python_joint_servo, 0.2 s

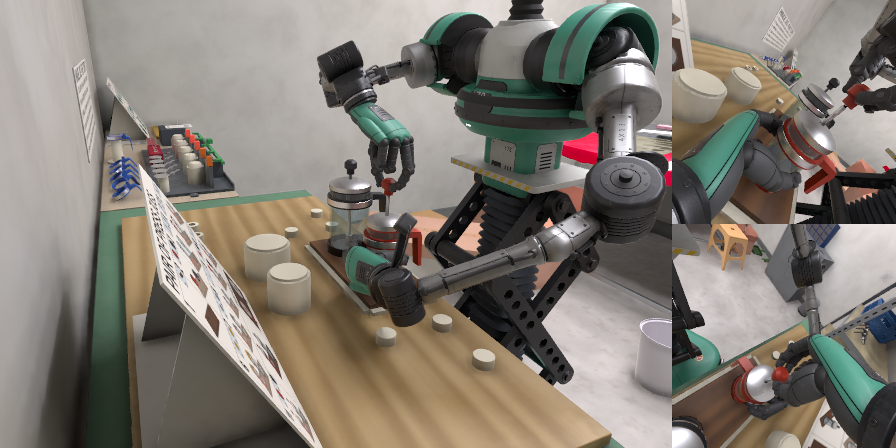R joints 78 14 -72 88 100 -78 -46, 384 112 229, 0 -1 -100, -44 90 -1, 18, tips 15 31 124, 24 64 125, 6 64 125, -10 40 62, -21 39 56. L joints 43 43 -62 67 144 -79 -29, 390 118 94, -75 -62 -24, -63 77 0, 63, tips 15 -8 124, 24 -86 125, 6 -87 125, -10 -42 57, -21 -42 52. Torso joints 325. Base. Camera 799 831 466, -38 -85 -36, -92 40 1
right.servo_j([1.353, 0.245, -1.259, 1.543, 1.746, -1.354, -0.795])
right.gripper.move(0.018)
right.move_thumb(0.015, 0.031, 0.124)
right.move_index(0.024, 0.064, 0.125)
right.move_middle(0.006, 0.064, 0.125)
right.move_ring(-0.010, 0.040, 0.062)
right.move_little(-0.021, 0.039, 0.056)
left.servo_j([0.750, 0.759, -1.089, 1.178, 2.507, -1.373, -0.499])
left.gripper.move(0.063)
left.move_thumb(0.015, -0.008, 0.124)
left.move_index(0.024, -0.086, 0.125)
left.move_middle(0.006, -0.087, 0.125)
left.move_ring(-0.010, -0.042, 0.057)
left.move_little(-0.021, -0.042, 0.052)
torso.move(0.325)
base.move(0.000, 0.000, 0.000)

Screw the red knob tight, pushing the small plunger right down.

right.servo_j([1.387, 0.369, -1.327, 1.782, 1.492, -1.140, -0.175])
right.gripper.move(0.003)
right.move_thumb(0.016, 0.045, 0.120)
right.move_index(0.023, 0.057, 0.123)
right.move_middle(0.006, 0.056, 0.122)
right.move_ring(-0.010, 0.040, 0.059)
right.move_little(-0.021, 0.039, 0.054)
left.servo_j([0.751, 0.762, -1.088, 1.183, 2.508, -1.372, -0.497])
left.gripper.move(0.048)
left.move_thumb(0.015, -0.017, 0.124)
left.move_index(0.023, -0.083, 0.125)
left.move_middle(0.006, -0.082, 0.125)
left.move_little(-0.022, -0.042, 0.052)
torso.move(0.324)
